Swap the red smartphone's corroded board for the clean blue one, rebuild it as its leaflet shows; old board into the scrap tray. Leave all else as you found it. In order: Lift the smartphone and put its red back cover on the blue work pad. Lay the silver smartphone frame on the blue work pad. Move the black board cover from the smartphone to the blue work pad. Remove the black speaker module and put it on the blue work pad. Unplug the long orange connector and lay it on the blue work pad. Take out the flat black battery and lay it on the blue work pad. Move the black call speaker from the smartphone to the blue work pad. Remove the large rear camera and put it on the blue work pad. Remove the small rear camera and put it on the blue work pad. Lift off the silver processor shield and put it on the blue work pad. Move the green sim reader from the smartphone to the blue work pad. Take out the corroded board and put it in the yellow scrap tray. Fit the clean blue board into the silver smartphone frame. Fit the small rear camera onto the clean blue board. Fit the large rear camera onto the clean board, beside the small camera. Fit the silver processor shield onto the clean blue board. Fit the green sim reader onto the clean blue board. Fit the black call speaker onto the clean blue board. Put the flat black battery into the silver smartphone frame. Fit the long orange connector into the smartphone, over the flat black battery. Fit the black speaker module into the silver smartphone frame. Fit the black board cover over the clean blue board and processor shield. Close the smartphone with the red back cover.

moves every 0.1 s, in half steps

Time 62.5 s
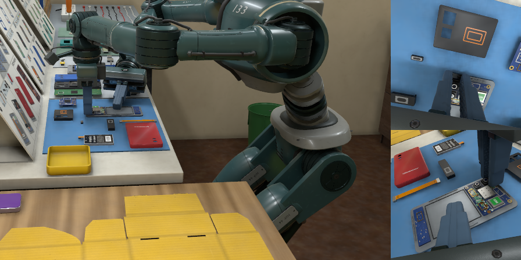C520 R455619610490544411401499511000e474578730 L439621599500600500482500598011e484564539

L500496500
L498490499
L499484497
L501478487
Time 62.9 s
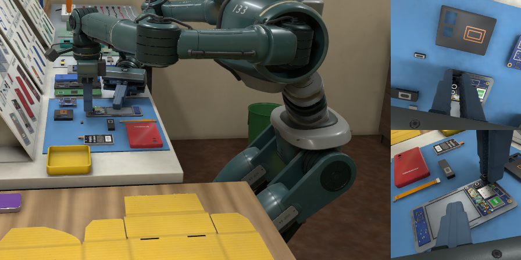C520 R455619609490544411401499511000e474578730 L439618598500600500482500598011e484563539

L507476475
L515488454
L522508440
L518526449
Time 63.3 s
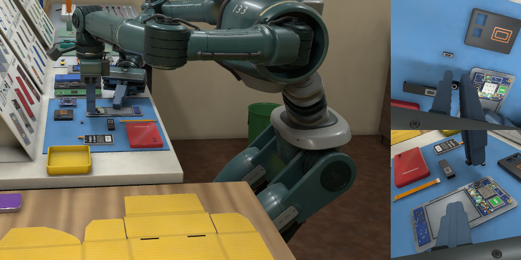C520 R455619609490544411401499511000e474578730 L442616590500600500482500598011e488562531

L509536469
L503530488
L500520496
L498512499
